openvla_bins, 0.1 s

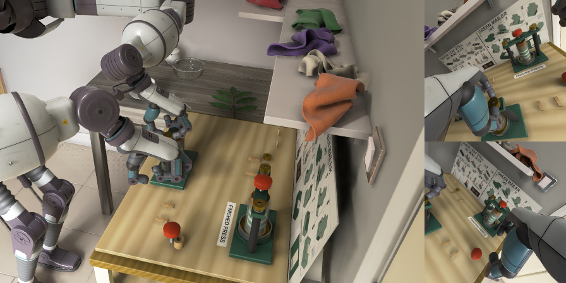R -123 97 899, -3 81 59, 99 -5 13, 29, tips 24 24 134, 25 92 135, 8 54 93. L -127 -13 1125, -4 80 60, -100 0 -6, 11, tips 23 -36 133, 27 -79 135, 9 -55 87. Base. Camera 841, 6 -81 -58

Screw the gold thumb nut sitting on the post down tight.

128 128 128 128 128 128 61 128 128 128 128 128 128 128 128 128 128 128 128 128 128 128 0 127 127 128 129 128 128 128 128 128 128 128 128
